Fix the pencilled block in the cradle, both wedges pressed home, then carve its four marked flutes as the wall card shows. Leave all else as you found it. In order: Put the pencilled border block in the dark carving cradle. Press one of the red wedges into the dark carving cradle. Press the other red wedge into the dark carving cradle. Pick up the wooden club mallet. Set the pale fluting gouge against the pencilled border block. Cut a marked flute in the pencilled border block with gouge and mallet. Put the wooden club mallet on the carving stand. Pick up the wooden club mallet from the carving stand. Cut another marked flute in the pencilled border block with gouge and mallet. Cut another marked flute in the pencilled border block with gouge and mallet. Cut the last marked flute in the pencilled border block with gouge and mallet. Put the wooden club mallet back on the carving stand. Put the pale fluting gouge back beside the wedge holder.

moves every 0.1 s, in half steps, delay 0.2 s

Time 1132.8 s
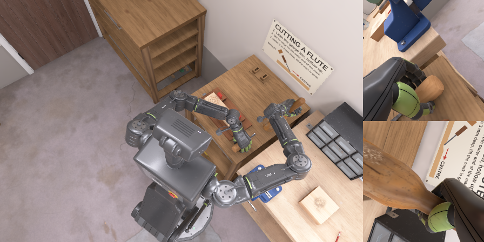C565 R638817406580555477514519597000t514545620i521548625m504544622r488547622l472549609e608763321 L570854373505600502445501583036t515481625i521429626m504430625r487430621l472431609e486797416

Lt502477495i499512498m500504498
Lt503464489i499518495m501507497
Ri495466477 Lt504462486i499520494m501510496r501504499
Li499522493m501512496r501505499l500501500
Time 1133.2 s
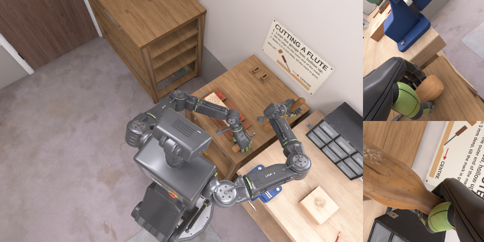C565 R638817406580555477514519597000t514545620i522548625m504544622r488547622l472549609e608763321 L570854373505600502445501583033t515479624i521430625m504431625r487435621l473434609e486797415

Rt508535479
Lt502464487i500523493
Lm500512496r500505499l500501500
hold
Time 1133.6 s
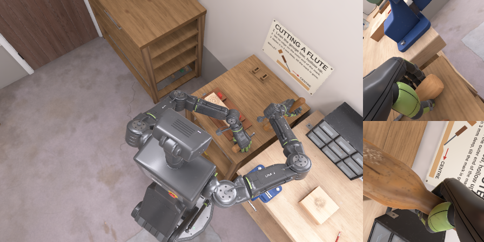C565 R638817406580555477514519597000t514545621i522548625m504544622r488547622l472549609e608763321 L570854373505600502445501583032t517477624i520429625m504431625r488436621l473434609e486797415

hold
R497494499i495465476 L496488500499498498500
R497490499 L493476499499496498500e499486510
R501484502499498503500t509534478 L490458499497494499500
R507476505497496506500 L486440496498490501500
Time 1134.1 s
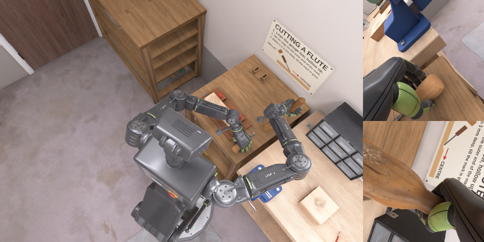C565 R638817406580555477514519597000t514545621i522548625m504544622r488547622l472549609e608763321 L570853373505600502444501583032t516478624i522430625m504432625r487436622l473435609e485797416

R517472511493494513500t509534479 L484426495496486500500t501463486r501506498
R525468516491492521500e494478514 L481422499494482501500
R531468520489488526500e492478518 L484434504491476500500
R531470520487486527500e490486524 L488448507491472500500
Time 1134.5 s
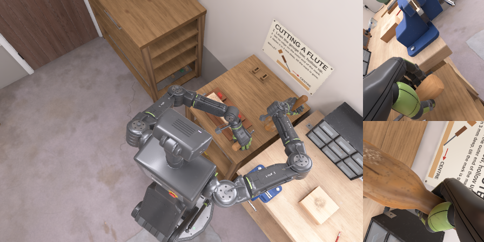C565 R641814408579557478511523597000t515545621i522548625m504544622r488547622l472549609e608761321 L568842372505600500438503579032t516478624i522430625m504432625r488436622l473435609e483791420

R521474509487484527500i495464475e491492521 L490460507489468501500
R506472499487484530500e492492515 L491466509488466502500
R486474483485484531500e497492506 L492470511488464502500
R470476473485484531500e499490498 L492470511488464502500
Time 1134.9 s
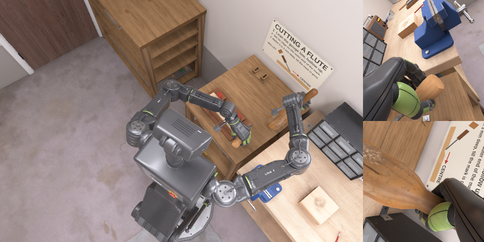C565 R648810412570568479497533594000t515545621i522548625m504544622r488547622l472549609e606757324 L566830373504600494424507564032t516478624i522430625m504432625r488436622l473435609e478787425

R461478466484482534500 L491472509488464502500
R459474463483482536500 L492470511487462500500
R456476460482482535500 L493474517487462500500
R456478460482482535500 L495480521488462502500
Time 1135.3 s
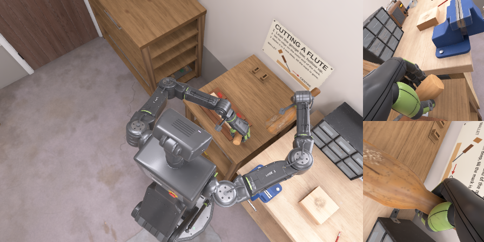C565 R643807407557579478478540589000t515545621i521549625m504544622r488547622l472549609e607755323 L565825376505599486409510541032t516478624i522430625m504432625r488436622l473435609e473786427

R457478462481484535500i495463474 L500484525488462502500e487498505
R459478461480484534500 L503488530488462502500
R459480463480484531500t509533480 L505492534488462502500
R464482467484486529500 L504494532489464501500
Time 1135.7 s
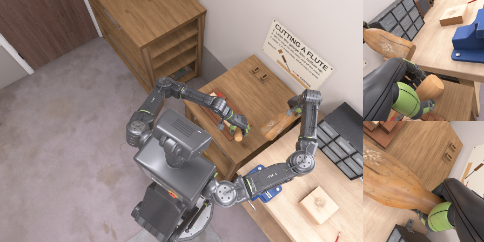C565 R635803399541588475457543579000t515545621i521549625m504544622r488547622l472549609e607754321 L565821380509597479401512513032t516478624i522430625m504432625r488436622l473435609e469786429

R473488476487490523500 L504494532489464501500
R483490484490494515500 L505494531488464502500
R488494491 L506496533488464502500
L505498531489464501500
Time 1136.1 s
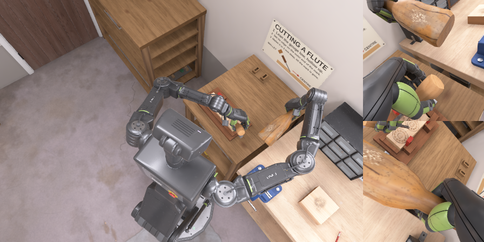C565 R628800393528591470441541570000t515545621i521549625m504544622r488547622l472549609e607754321 L567819387514595473402510484032t516478624i522430625m504432625r488436622l473435609e467788429

R494494497496502505500 L504506529491468500500t500463486
L506512524491474500500
L506516520494480501500
R495494498497500504500 L505518513496486500500
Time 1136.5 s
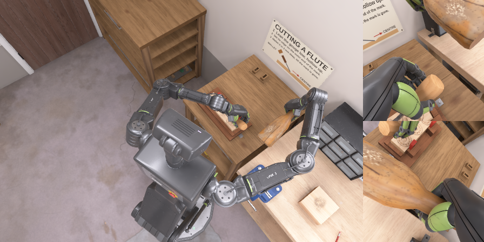C565 R627800392526591468440541568000t515545621i521549625m504544622r488547622l472549609e607754322 L569820394520593470409506459032t516478624i522430625m504432625r488436622l473435609e467790428

L502514508497490499500
Ri495462473 L500508504
L498502501500498500500
hold
